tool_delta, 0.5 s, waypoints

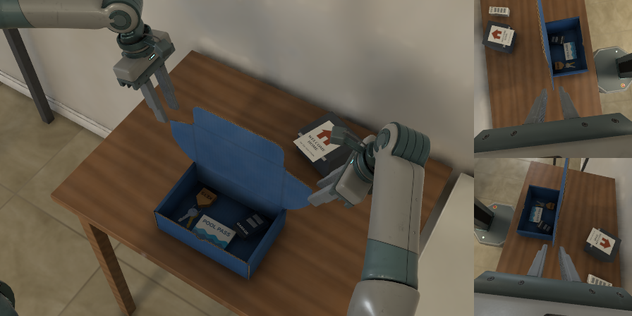R 162 952 607, -38 89 25, 51 -2 86, 29. L -154 926 801, 23 97 -11, -53 2 -85, 30. Base. Camera 1157, 0 81 59, 100 0 0

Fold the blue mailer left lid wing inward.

R500500556500500500500 L500499557500501500500 B500500500
